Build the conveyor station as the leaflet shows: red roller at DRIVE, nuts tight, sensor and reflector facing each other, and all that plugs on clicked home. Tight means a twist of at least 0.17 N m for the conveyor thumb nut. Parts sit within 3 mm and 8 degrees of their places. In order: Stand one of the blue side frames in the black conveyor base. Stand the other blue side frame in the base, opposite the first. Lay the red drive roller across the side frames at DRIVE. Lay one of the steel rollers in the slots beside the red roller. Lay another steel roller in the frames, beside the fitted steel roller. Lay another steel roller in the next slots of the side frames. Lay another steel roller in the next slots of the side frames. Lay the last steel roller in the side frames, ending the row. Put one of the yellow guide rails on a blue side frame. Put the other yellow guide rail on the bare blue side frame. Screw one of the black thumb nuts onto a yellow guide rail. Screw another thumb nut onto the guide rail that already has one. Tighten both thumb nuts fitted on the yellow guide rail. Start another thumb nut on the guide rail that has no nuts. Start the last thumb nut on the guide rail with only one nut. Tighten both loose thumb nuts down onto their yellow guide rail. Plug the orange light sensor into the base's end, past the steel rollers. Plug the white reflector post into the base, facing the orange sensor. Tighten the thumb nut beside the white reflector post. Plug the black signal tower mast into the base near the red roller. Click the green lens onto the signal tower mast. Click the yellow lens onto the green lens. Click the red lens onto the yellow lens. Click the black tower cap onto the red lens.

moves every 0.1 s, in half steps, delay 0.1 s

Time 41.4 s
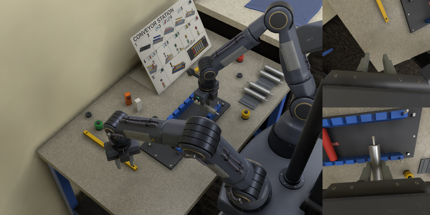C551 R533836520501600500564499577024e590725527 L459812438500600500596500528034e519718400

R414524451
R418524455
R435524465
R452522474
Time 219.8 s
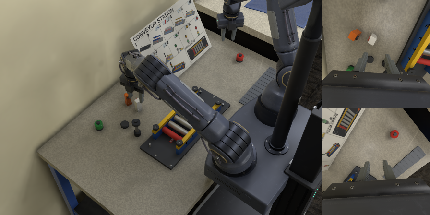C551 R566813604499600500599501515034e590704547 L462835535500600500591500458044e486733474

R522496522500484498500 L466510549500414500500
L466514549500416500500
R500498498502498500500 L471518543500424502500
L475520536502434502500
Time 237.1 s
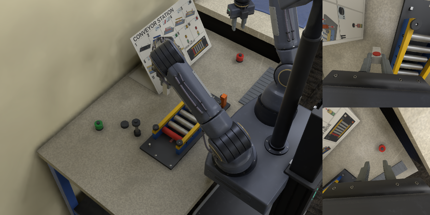C551 R578811617500600500596500529034e594707555 L496833552499600500576500435023e498730486

L576466522500588500500
L576468520500586500500
L576470520500586498500
L576470520500586498500
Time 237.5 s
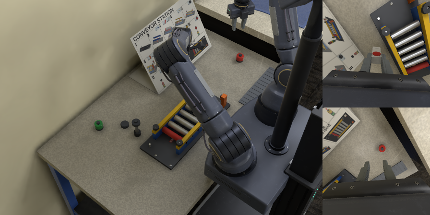C551 R578811617500600500596500529034e594707555 L512826557499600500521500402023e501729488

L578470522500588500500
L576480522500588500500
L574496520500584500500
L547538512502560500500
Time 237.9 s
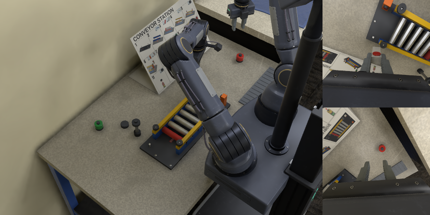C551 R578811617500600500596500529034e594707555 L529821562500600500458500409023e505731493

L522574504502538500500
L504584498
L500566498500504500500
L500538496
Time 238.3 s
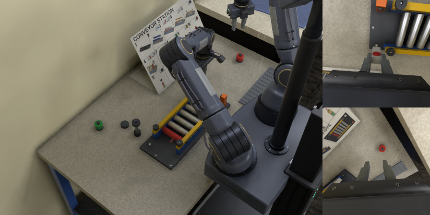C551 R577811617500600500596500529034e594707555 L533835563500600500437500422023e506738499

hold
hold
L500498498
L502502498
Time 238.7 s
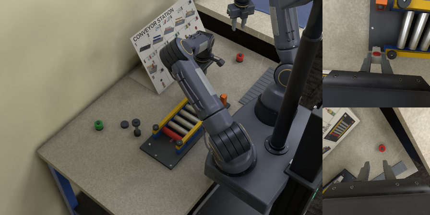C551 R578811617500600500596500529034e594707555 L533838563500600500437500422023e505741501

L502516498
L502530498
L500530498
L500522496
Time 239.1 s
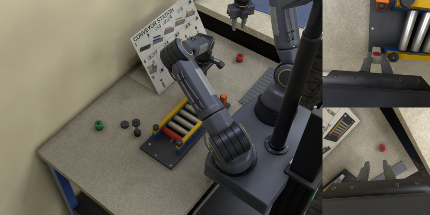C551 R578811617500600500596500529034e594707555 L533843563500600500437500422023e506743502

L500516496
L500514498
L500508498
hold
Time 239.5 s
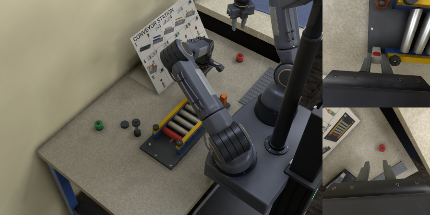C551 R578811617500600500596500529034e594707555 L533847563500600500437500422023e506745503

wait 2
L500506498
L500514498
L500518498
L500524498
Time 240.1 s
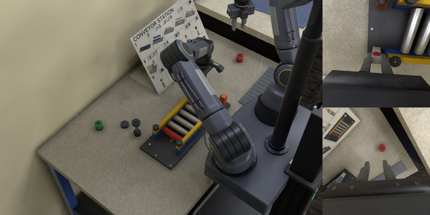C551 R578811617500600500596500529034e594707555 L533847563500600500437500422023e506745504

hold
R500500500
L500524498
hold
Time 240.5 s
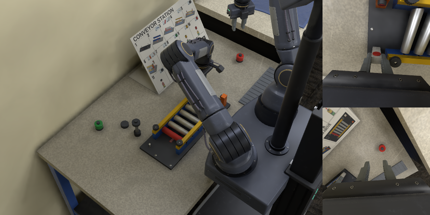C551 R578811617500600500596500529034e594707555 L533847563500600500437500422023e506746504

L500522498
L500516498
L500508498
L500500498
L500494498
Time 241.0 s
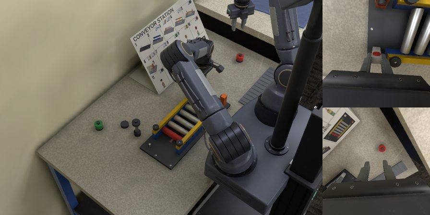C551 R578812617500600500596500529034e594707555 L533847563500600500437500422023e506746504

L502492498
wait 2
L502494500
L500498500500500500510
L500498498500500500507
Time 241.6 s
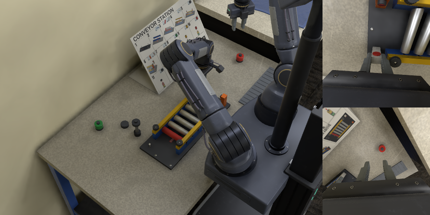C551 R578811618500600500596500529034e594707555 L533847563500600500437500422023e506745503

hold
hold
hold
hold
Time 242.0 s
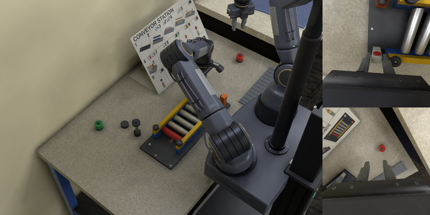C551 R578811618500600500596500529034e594707555 L533847563500600500437500422030e506745503

L502500498
hold
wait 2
L500464496502498500500
L500434496502492500500
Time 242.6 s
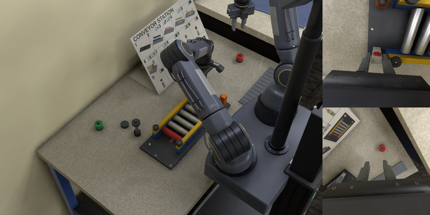C551 R578811617500600500596500529034e594707555 L533847563500600500437500422030e506745504

L500442496500464500500
L498470494500432500500e509480493
L495484492500416500500
L493488489500414500500
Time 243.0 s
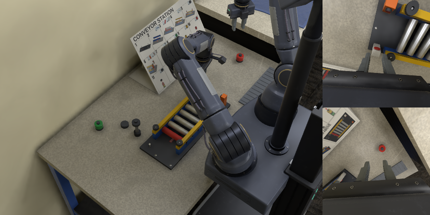C551 R578811617500600500596500529034e594707555 L533837563500600500459500409030e507739500

L491492487500414500500
L491494487500412500500
L491498485500414500500
L491496487500416500500
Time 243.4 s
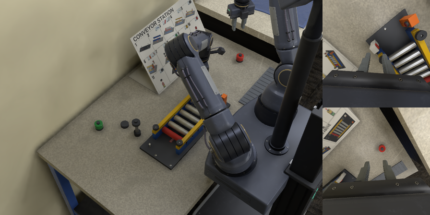C551 R578811617500600500596500529034e594707555 L531836560500600500522500402030e510733499

L491496485500416500500
L491496485500414500500
L491496485500414500500
L491496485502416500500
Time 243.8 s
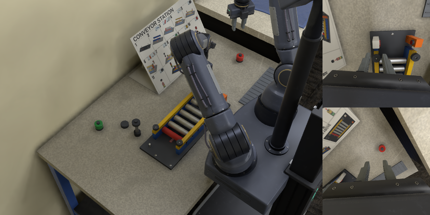C551 R578811617500600500596500529034e594707555 L529835558500600500575500434030e514729497

L491496485500414500500
L491496487500416500506
L491502487500420500500
L493506489500432500500
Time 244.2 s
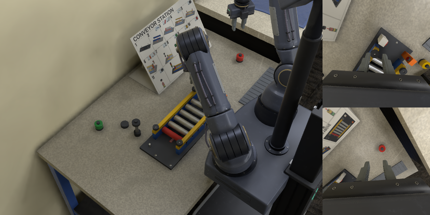C551 R578811617500600500596500529034e594707555 L527835555500600500600500491030e519725496

L497504492500460500500
L500502496
L500500496
hold
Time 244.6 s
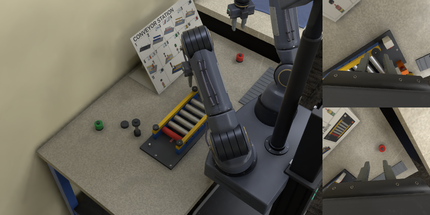C551 R578811617500600500596500529034e594707555 L526836554500600500597500523036e522724497

hold
L500498498
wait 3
L500518496
L500538496
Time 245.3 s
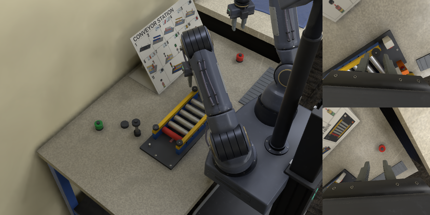C551 R578811617500600500596500529034e594707555 L526836554500600500597500523036e522724497

L500542496
L502530498
L502516498
hold
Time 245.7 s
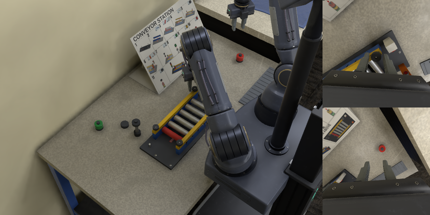C551 R578811618500600500596500529034e594707555 L526844554500600500597500523036e522728500

hold
L500498496500500500480
hold
hold
L500498498
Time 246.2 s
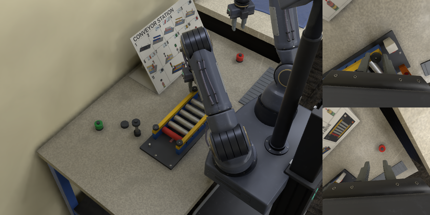C551 R578811617500600500596500529034e594707555 L526844554500600500597500523026e522728500

hold
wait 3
L502498498502542500500
L502498498502586500500
L502498498500606500500
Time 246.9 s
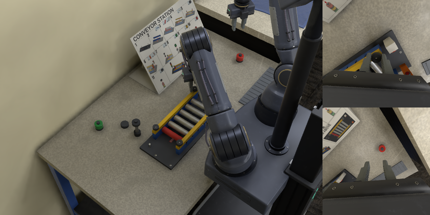C551 R578811617500600500596500529034e594707555 L526844554500600500599500512025e521728500

L502498498500608500500
L502498498500608500500
L502498498500606500500
L502498498500594500500
